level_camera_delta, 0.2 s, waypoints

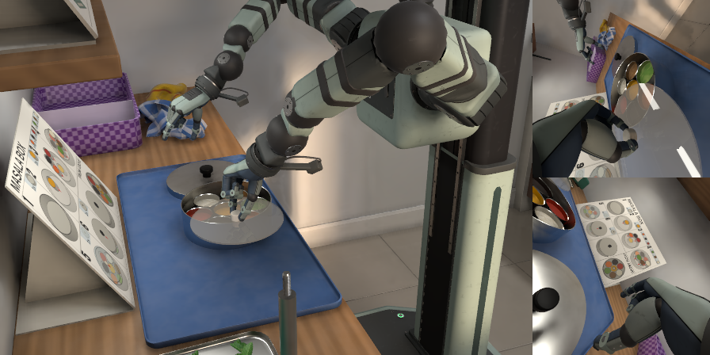R -225 545 1334, -33 94 -5, -71 -28 -65, 48, tips 12 -2 104, 13 80 105, 5 36 62, -8 34 56. L -76 559 988, -28 94 -21, 59 -1 -81, 9, tips 13 -23 104, 14 -52 105, 6 -38 52, -8 -36 47. Base. Camera 655, -2 44 90, 100 4 0

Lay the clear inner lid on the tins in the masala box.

R500500500500500500499t500501500i499500500m500500500r500501500 L491503552501500500491t501486496i502512496m500500501r500501501 B500499500
